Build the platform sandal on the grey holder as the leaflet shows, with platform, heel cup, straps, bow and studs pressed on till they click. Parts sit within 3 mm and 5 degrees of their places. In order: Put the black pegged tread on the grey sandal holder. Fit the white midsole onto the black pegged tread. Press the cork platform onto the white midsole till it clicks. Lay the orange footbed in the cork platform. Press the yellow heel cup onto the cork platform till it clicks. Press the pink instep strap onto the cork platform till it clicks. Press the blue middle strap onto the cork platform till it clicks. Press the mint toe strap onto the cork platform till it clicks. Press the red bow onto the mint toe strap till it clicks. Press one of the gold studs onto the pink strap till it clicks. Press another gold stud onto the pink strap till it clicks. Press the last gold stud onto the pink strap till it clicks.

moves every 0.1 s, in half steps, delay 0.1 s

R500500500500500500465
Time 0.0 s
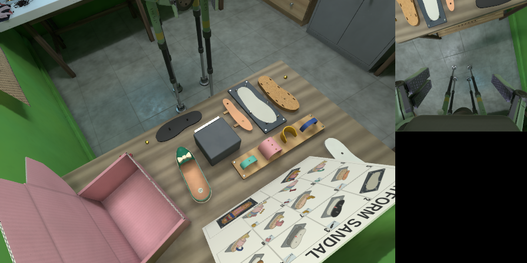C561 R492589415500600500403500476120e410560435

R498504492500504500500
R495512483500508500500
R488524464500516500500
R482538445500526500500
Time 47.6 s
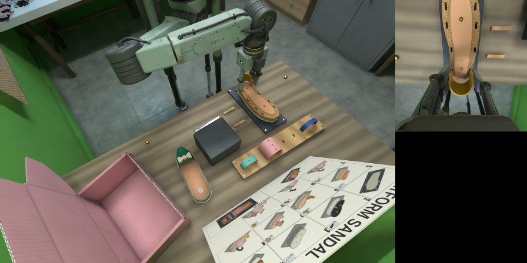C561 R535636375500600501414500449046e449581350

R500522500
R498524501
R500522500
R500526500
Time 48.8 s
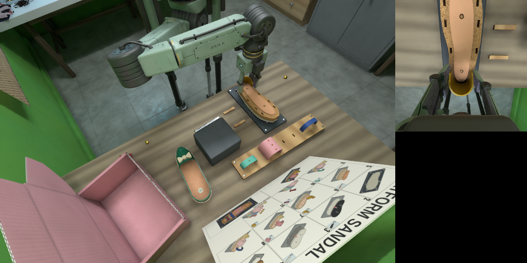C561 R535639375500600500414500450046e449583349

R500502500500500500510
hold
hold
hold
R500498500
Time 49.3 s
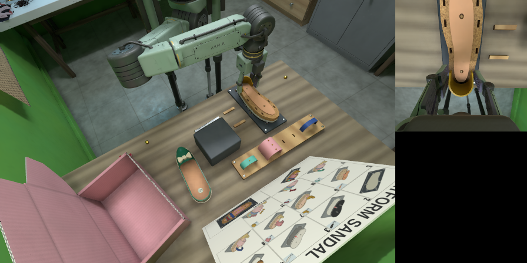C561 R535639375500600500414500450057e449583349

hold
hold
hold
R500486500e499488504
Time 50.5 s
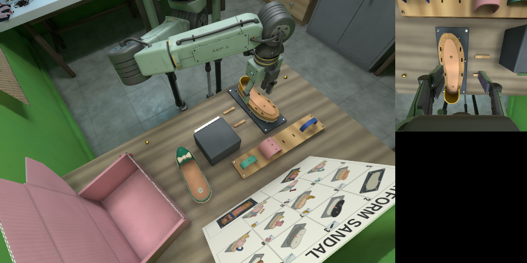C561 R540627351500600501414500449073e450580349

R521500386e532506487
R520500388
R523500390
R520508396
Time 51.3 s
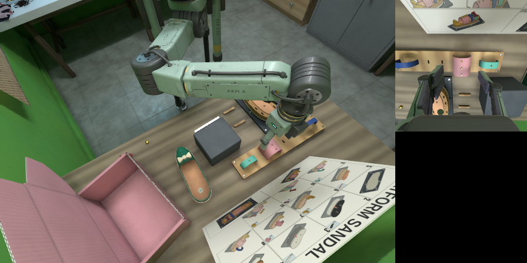C561 R547630312500600501414500450073e465584344

hold
hold
hold
hold
R500500500500502500500
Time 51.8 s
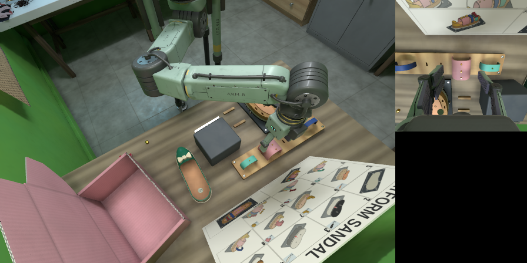C561 R548632311500600500414500449073e465586343

hold
hold
R500512500
R500524500
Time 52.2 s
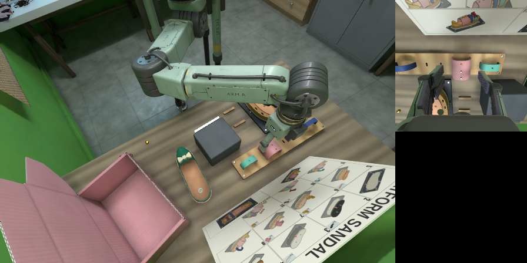C561 R548632311500600500413500450073e465586343

R500538500
R500546500
R500548500
R500548500e492516500
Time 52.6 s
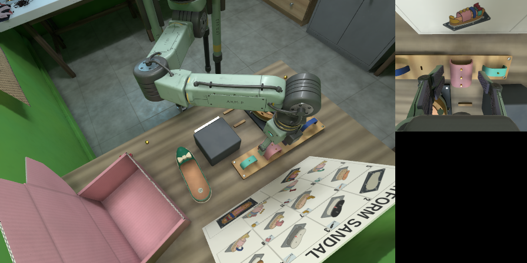C561 R548640311500600500413500450073e464590343

R500536500e498512499
R500516500e499508498
Re496500501
hold
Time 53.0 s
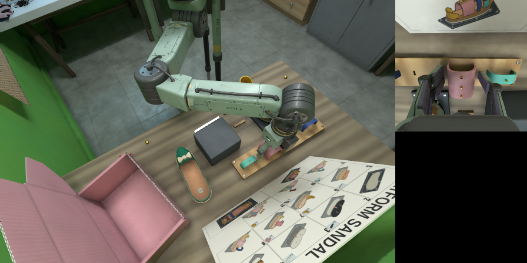C561 R548647311500600500413500450073e463593342

R500500500
R500500500500500500469
hold
hold
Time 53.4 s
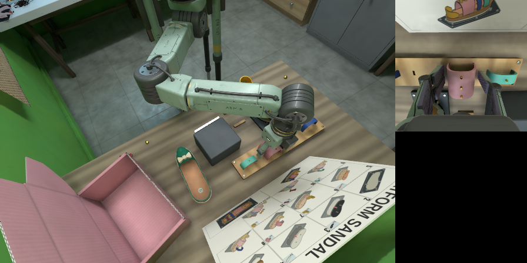C561 R548647311500600500413500450069e463593342

hold
hold
hold
hold
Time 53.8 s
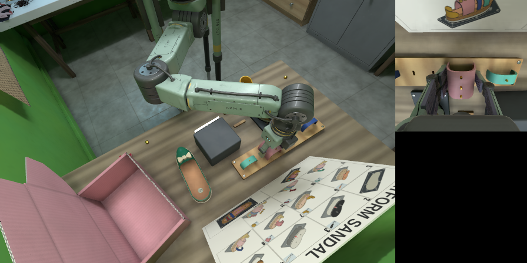C561 R548647311500600500413500450054e463593342

hold
hold
hold
hold
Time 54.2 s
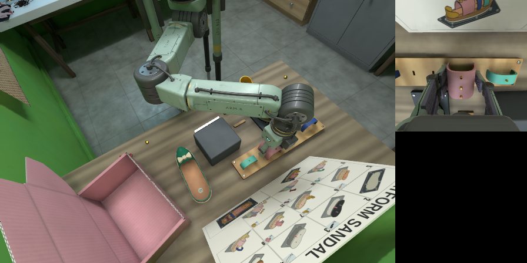C561 R548647311500600500413500450053e463593342

hold
R500488500
R500474500
R500450506
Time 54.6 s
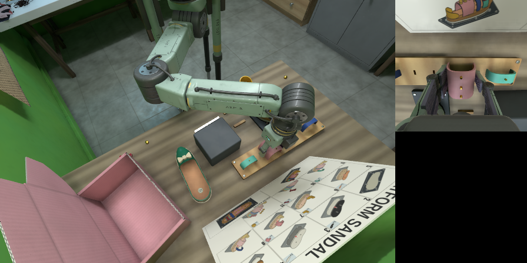C561 R548645311500600500413500450053e463592342

R499434517
R495438547
R491452577e475468513
R490468595500502500500e471474515
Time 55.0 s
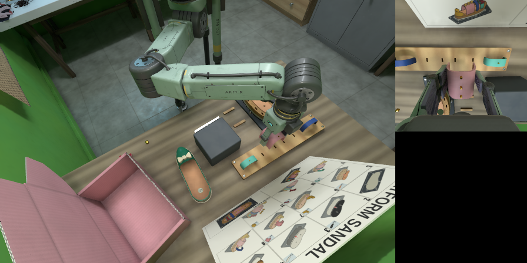C561 R547633318500600500413500450053e462587344

R491474598e473478514
R489482601502504501500e477482513
R487490601502506501500e480484512
R488500603e482490509
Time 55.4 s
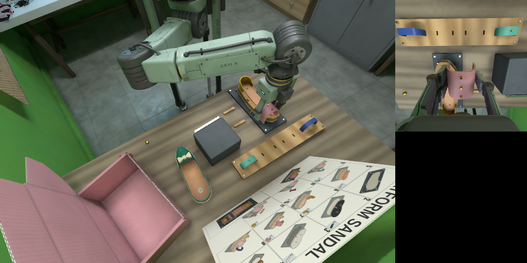C561 R544628339500600499412500452053e456582347

R487510599502500499500e483496507
R487522591502496499500e487502504
R486530575502494499500e492508502
R490532546502494501500
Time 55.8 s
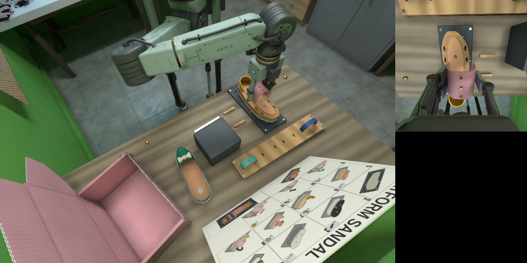C561 R541631359500600499413500451053e453580348

R496528522
R502516506
hold
R500500500
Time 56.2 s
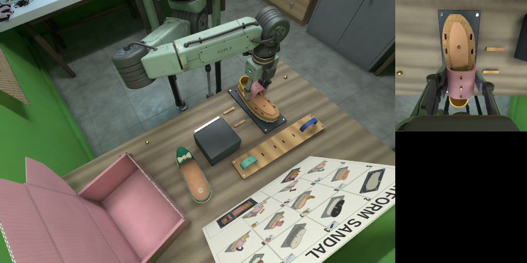C561 R541635363499600500414499450053e452582348

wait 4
R500504500502500499500
R500510500
R499516498
R500520500
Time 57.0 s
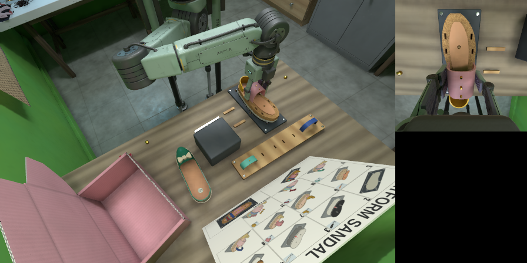C561 R541636363500600501414500450053e452583348

R500522500
R500522500
R500526500
R500532500
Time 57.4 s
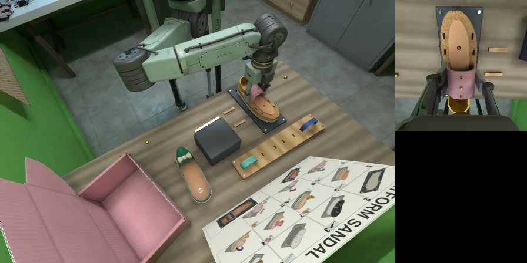C561 R541639363500600500414500450053e452585347

hold
R500528500502502499500
R500516500
R500506500
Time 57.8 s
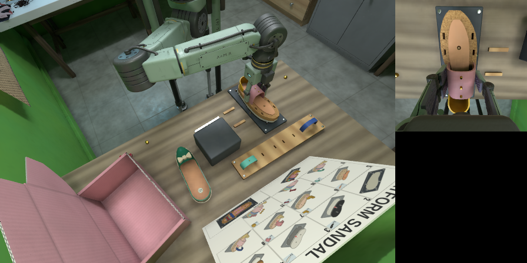C561 R541639363500600500414500450053e452585347

R500502500
hold
hold
R500502500500500500510
hold
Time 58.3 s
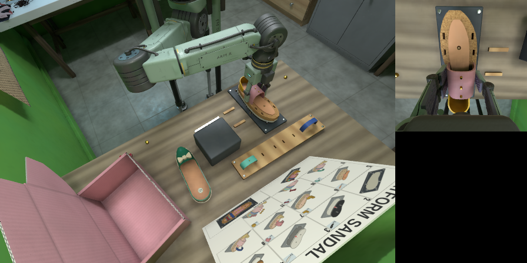C561 R541639363500600500414500450053e452585347

hold
R499500498502502499500
hold
hold
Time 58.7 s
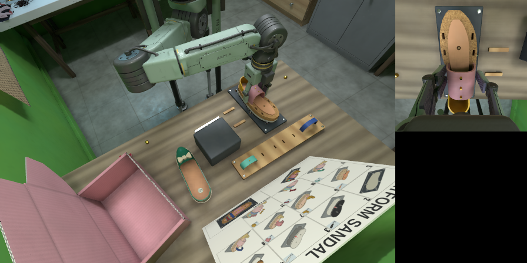C561 R541639363500600501413500450064e452586347

hold
hold
R500486500e501486504
R500468500
R502442499
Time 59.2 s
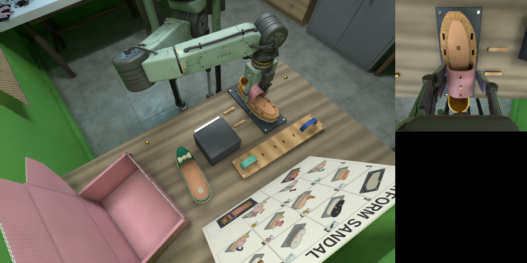C561 R541637363500600501413500450064e452585348

R507424496
R533430478500496500500
R563450457500494500515
R582474443500492500500e580484481
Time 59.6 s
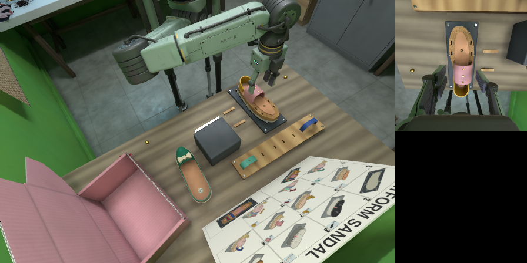C561 R545623360500600501414501449064e455579348

R588492437498492501500e584490482
R590506435e587498484
R590518437e585508486
R588530437498504499500e582516489
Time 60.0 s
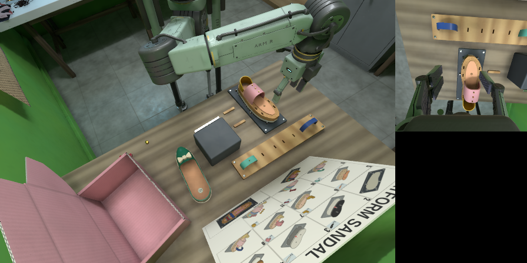C561 R564622347499600501416500445079e473577344

R583538441498506499500e577520493
R576546445498506499500e571524494
R564548455498506499500e559526496
R541544470e534524496
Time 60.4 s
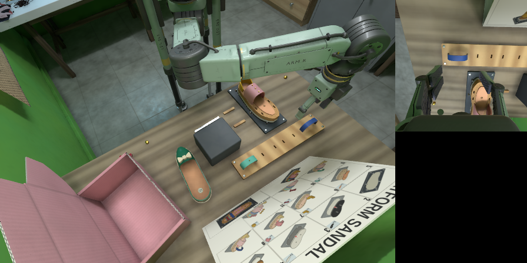C561 R581630335499600501414500449079e490581343

R517536487e512518497
R505522496e499510498
R501508498
hold
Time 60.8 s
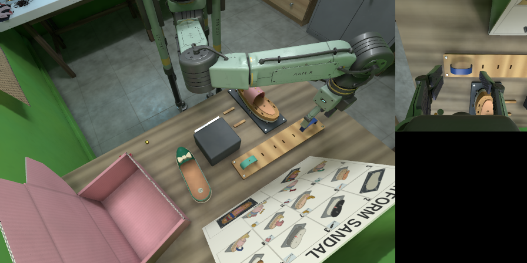C561 R585636333500600500414500450079e496584342

hold
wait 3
R501510502
R499522502
R498530501500502500500
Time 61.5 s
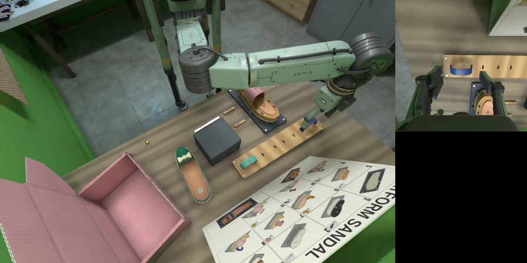C561 R585637333500600500414500450079e495585342

R500532500
R500532500
R500532500
R500526500
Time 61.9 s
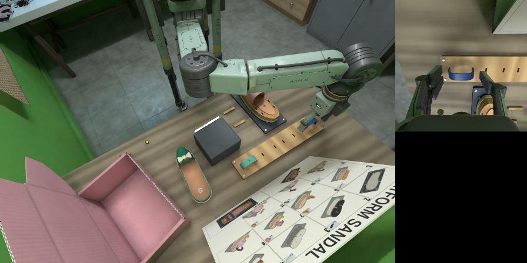C561 R584643333500600500413500450079e495588341

R500516500
hold
hold
R500500500500500500470
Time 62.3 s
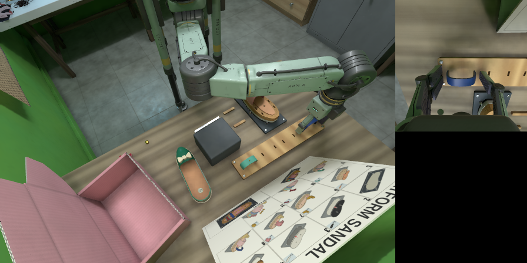C561 R584647333500600500413500450079e495590341

hold
hold
hold
hold
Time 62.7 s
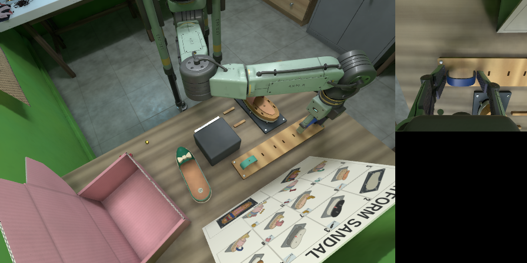C561 R584647333500600500413500450064e495590341

hold
hold
hold
hold
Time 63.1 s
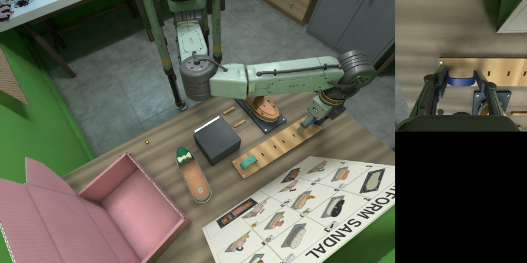C561 R584647333500600500413500450060e495590341

hold
hold
hold
R500488500e501488502
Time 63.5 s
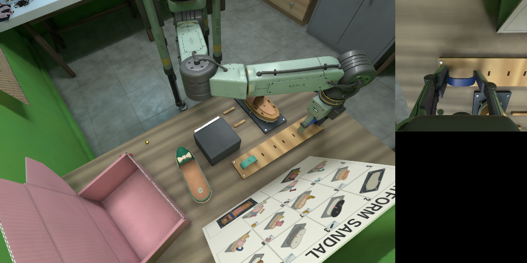C561 R584647333500600500413500450059e495590341

R500474500e501480504
R495450504e495472505
R484432511e485468506
R457432523e460464505
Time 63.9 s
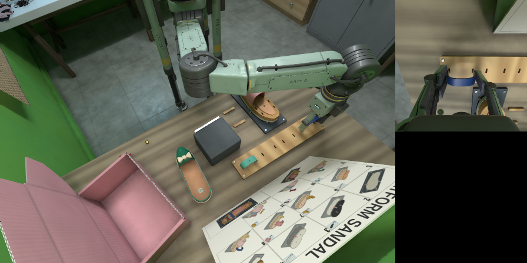C561 R584642333500600500413500450059e494587341

R430448539e431468505
R414466548
R410480551502502501500
R411492552
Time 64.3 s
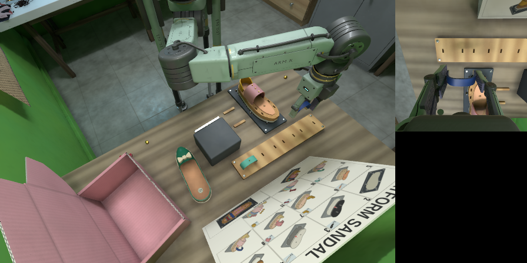C561 R571630340501600499413500450059e481580343

R413500552502500501500e416498513
R418514548e421502516
R432526540
R460532526502498501500
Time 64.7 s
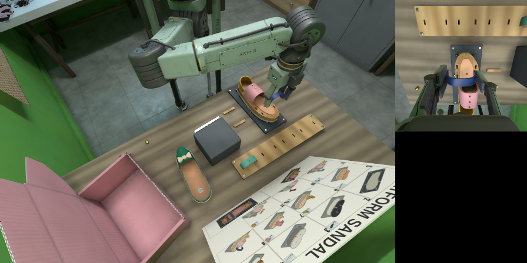C561 R553630351501600499413500451059e463580345

R482530511
R495518504
hold
R500500500
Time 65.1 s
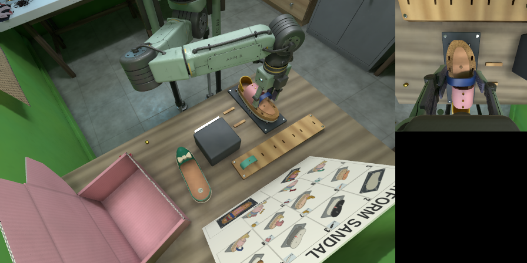C561 R547635354500600501413500450059e458583346

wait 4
R501502498
R501504498498502501500
R501506498
R500508500
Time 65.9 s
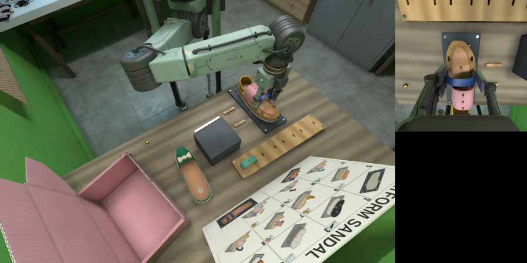C561 R547636354500600500413500450059e458583346

R500514500
R500520500
R500522500
R500522500
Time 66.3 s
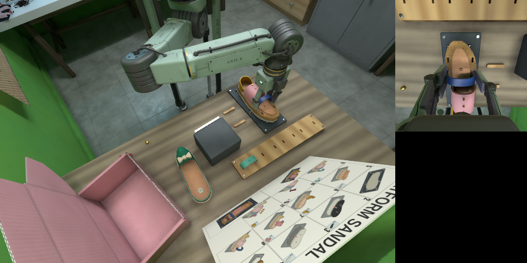C561 R548639354500600500413500451059e458584346

R500522500
R501526498
R501528498
R501526498
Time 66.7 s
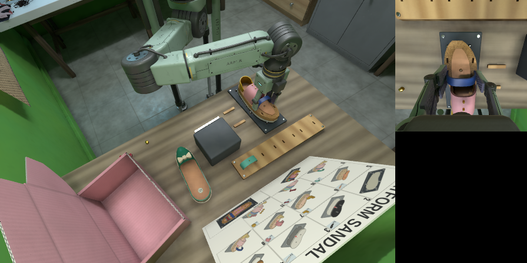C561 R547640354500600499413500451059e458585345

R499516498
R499504498e499494502
R502502499
hold
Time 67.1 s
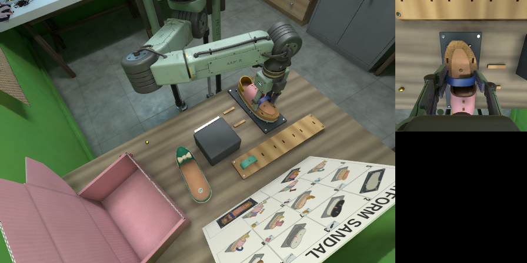C561 R547640354500600499413500451059e458585346

hold
R501502498500500500510
hold
hold
hold
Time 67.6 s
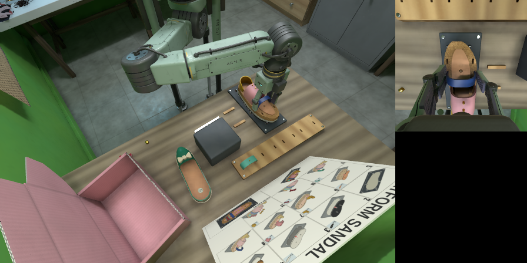C561 R548640353500600499413500451065e458585346

hold
hold
R498488501
R498472499
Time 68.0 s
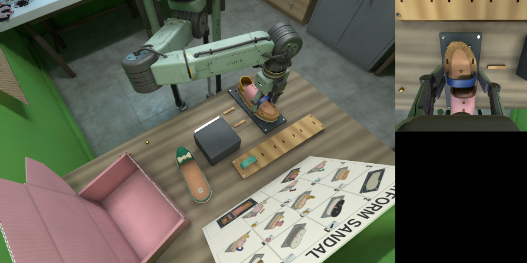C561 R548640354500600499413500451070e458584346

R497448488
R492436473
R480450443e484482511
R472476416500500500505
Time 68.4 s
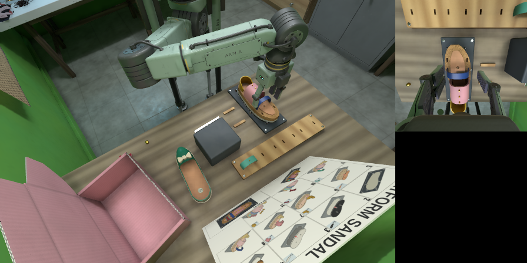C561 R546628350500600499413500451070e457581347

R466494402
R465504400
R465506400e488512501
R467506399500500500500e494510500
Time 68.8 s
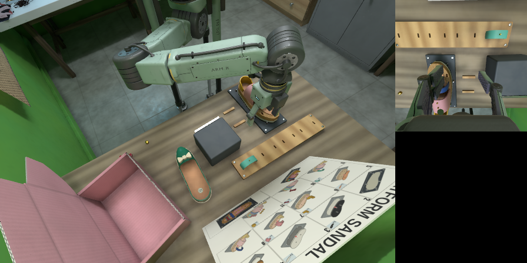C561 R539627329500600500413500451075e453583348

R468510401e499510498
R468516403e503516495
R470528415e503516495
R475538428498498501500
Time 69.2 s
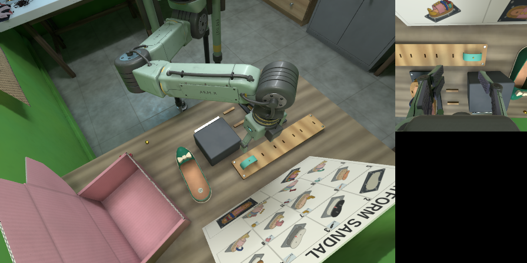C561 R532630308500600501413501451075e453586347

R485538456
R495532481
R501518496
hold
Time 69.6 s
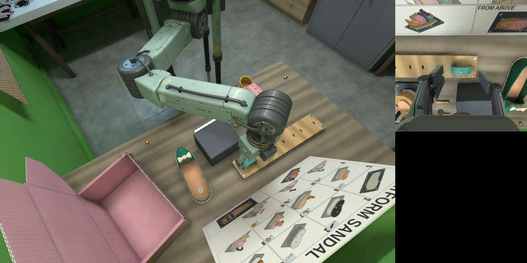C561 R529637300500600501413501450075e453590346

hold
R501500502
hold
hold
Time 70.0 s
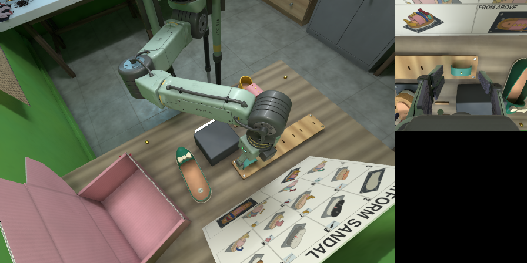C561 R530637300500600500413500450075e453590346

hold
R500510500
R499524502
R499540502
R500544500
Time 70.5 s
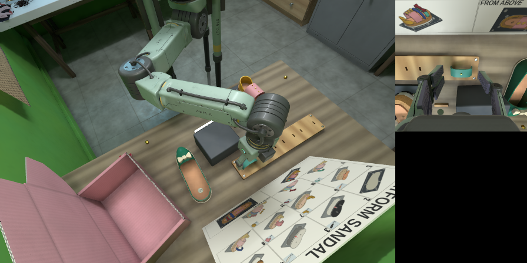C561 R529641300500600500413500450075e453592346

R500534500
R500520500
hold
hold
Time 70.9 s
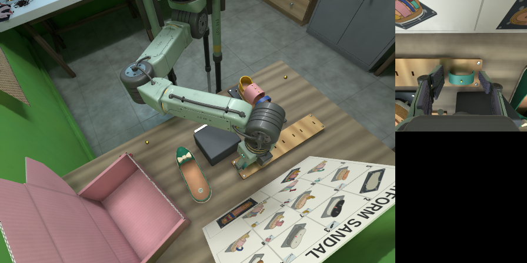C561 R529647300500600500413500450075e452596346

R500500500500500500470
hold
hold
hold
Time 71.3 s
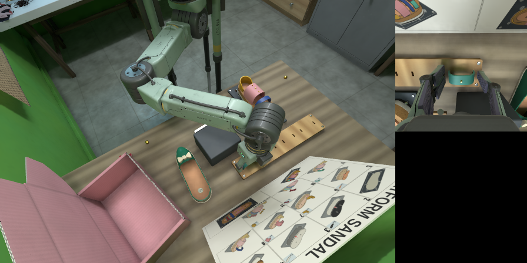C561 R530647300500600500413500450066e452596346

hold
hold
hold
hold
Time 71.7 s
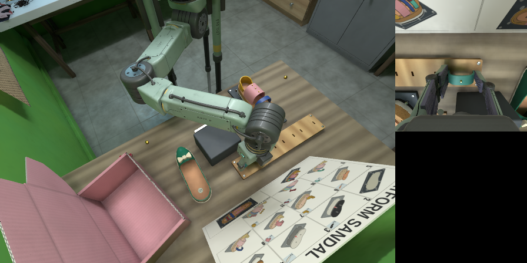C561 R530647300500600500413500450055e452596346

hold
hold
hold
hold
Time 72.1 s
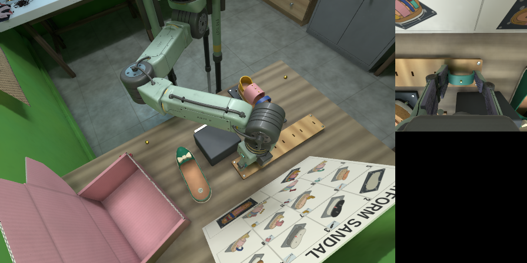C561 R530647300500600500413500450055e452596346

R500486500e501484502
R501470504
R510452520
R520444542
